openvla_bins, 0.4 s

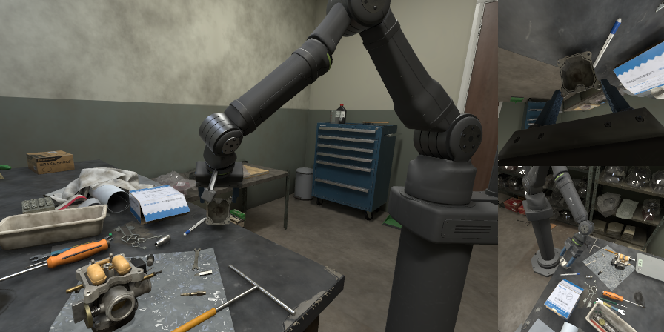R -82 86 691, -11 67 73, -99 -2 -13, 75. Camera 313, 2 -98 -21

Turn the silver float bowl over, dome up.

128 129 129 145 121 126 151
